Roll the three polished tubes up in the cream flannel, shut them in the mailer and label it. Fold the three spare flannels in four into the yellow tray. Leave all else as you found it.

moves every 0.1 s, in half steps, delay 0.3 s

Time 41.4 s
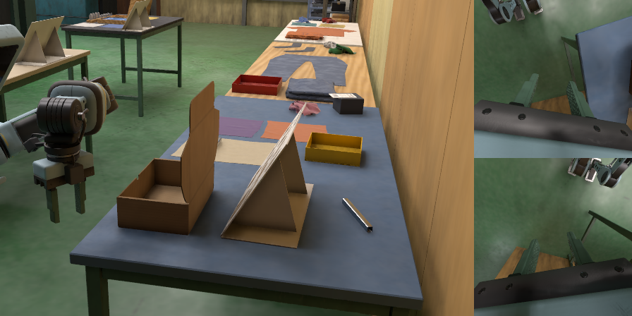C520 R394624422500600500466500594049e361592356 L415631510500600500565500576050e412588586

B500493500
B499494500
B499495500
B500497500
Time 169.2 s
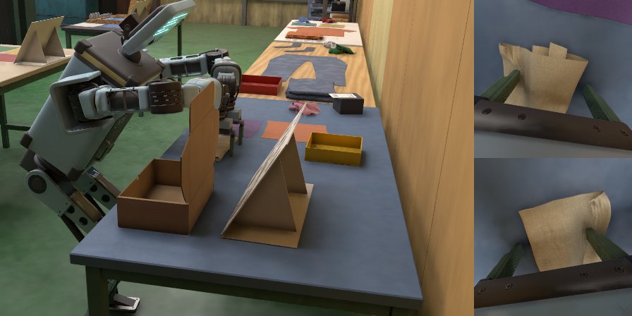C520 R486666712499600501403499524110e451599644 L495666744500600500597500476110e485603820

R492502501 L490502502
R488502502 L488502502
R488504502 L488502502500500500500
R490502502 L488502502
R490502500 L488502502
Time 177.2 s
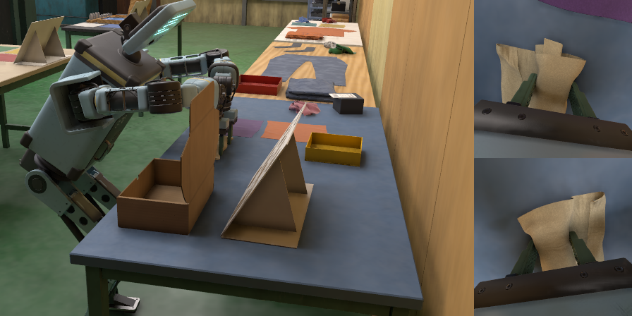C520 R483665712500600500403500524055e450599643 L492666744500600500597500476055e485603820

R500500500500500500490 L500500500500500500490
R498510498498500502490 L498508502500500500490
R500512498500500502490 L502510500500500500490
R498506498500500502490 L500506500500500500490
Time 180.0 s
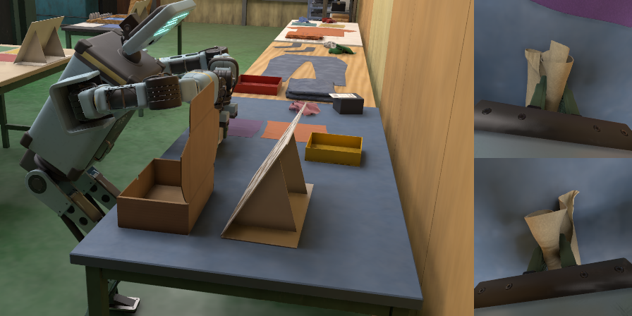C520 R483659712500600500403500523020e449595643 L492661744501600500597499477020e484601820

R500488498 L498488502
R498476498 L496476503
R496470499 L494470501
R496470499 L494470501e496482501
R498470498 L496470503e494476503
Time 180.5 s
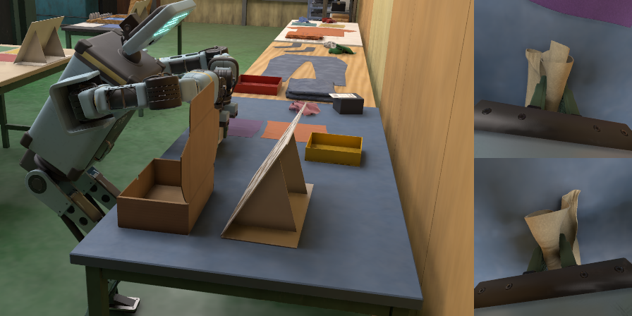C520 R483658712500600500403500523020e449594643 L492659744501600500597499477020e484600820

R498470500 L496470503
R498472500 L496472503
R498472498 L496472503
R498470498 L494470501
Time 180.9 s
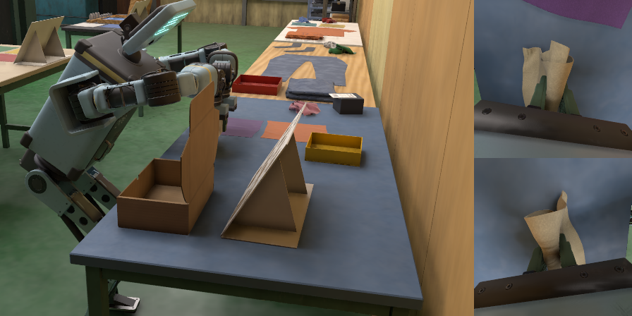C520 R482651713500600500403500523020e448591643 L491652744501600500597499477020e483595821

R496470499 L494470501
R496472499 L496472503
R498474498e492480503 L496474503
R500482498 L496482503
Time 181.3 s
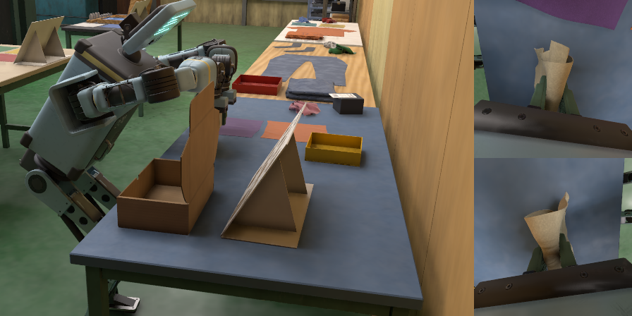C520 R482645713500600500403500523020e447589643 L490646744501600500597499477020e482593821

hold
hold
hold
R500500498
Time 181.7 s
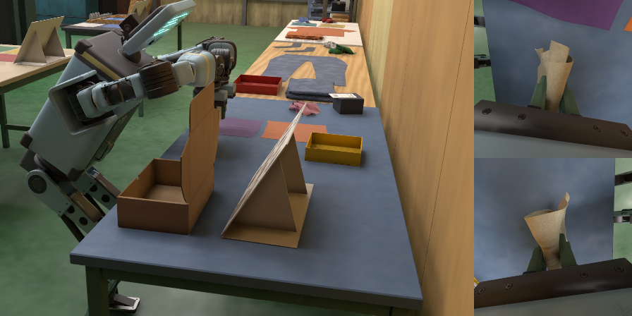C520 R481641713500600500403500523020e446586644 L489642745501600500597499477020e482591821

hold
hold
hold
R492482499 L490484504
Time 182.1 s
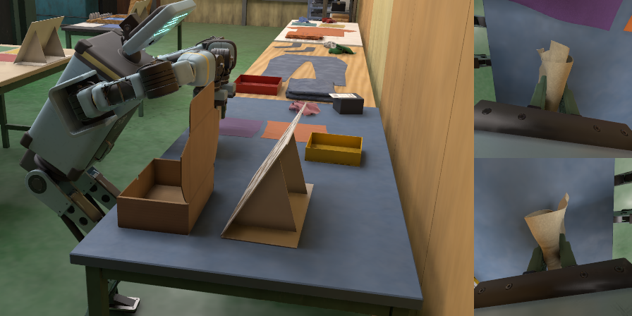C520 R481641713500600500403500523020e446586644 L490642745501600500597499477020e482591821

R482466501 L481466505
R476458504 L475458506e490472502
R476458502 L475458506
R476458502500502500500 L475458506
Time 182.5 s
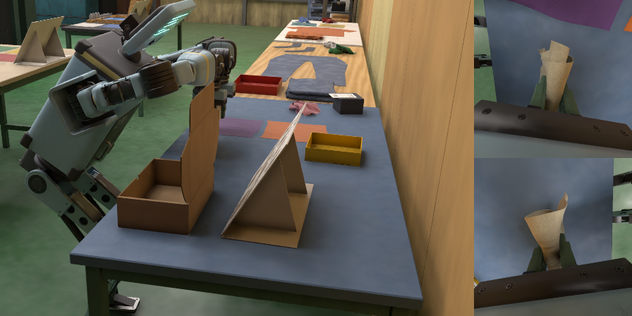C520 R480638713500600500403499523020e445584643 L488639745501600500597499477020e481589821

R478458502 L475460506
R478458502 L475460508
R478462504 L477462508
R488476500 L487476504
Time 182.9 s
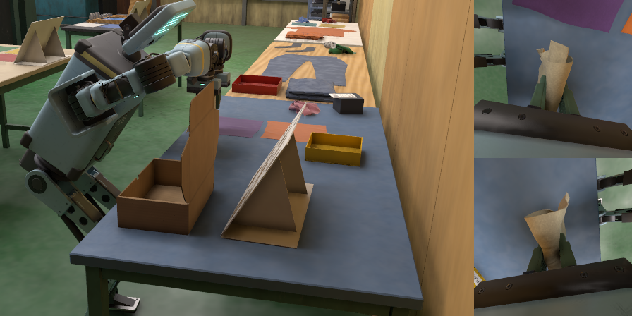C520 R474629714500600501403500523020e442580643 L483630746501600500597499477020e479584822

R496490499 L494492503
hold
hold
hold
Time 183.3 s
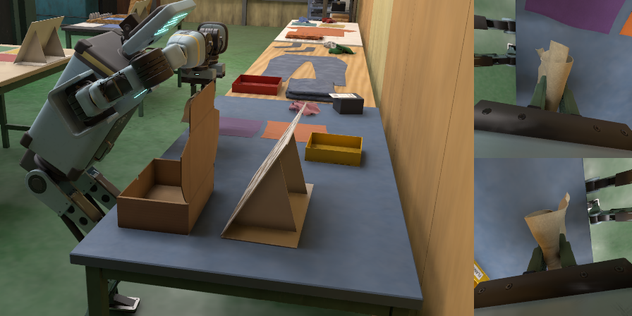C520 R470623715500600501403499523020e441578644 L479624746501600500597499477020e478582822

hold
hold
B500499500
B500498500
